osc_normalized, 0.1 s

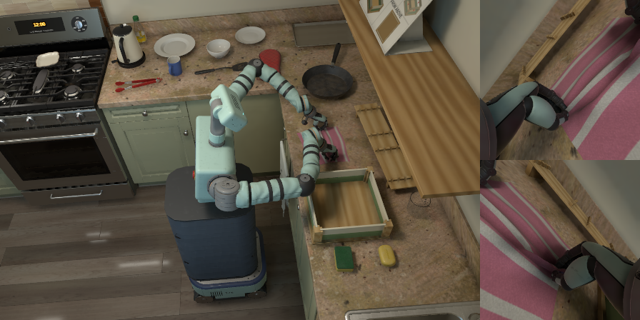R 559 91 924, 0 0 -100, 100 3 0, 0, tips 14 36 101, 17 47 103, 4 50 103. L 554 291 924, 0 0 -100, -100 -3 0, 0, tips 14 -36 101, 17 -48 102, 4 -50 103. Base. Camera 154 -1159 2421, -1 65 -76, 100 -6 -7

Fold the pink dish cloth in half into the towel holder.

[-0.001, 0.000, -0.003, 0.000, 0.000, 0.000, 1.00, 0.000, 0.000, 0.000, 0.000, 0.000, 0.000, 0.000, -0.007, 0.001, -0.003, 0.000, 0.002, 0.000, 0.000, 0.000, 1.00, 0.000, 0.000, 0.000, 0.000, 0.000, 0.000, 0.000, 0.000, 0.000, 0.000, 0.000, 0.000]
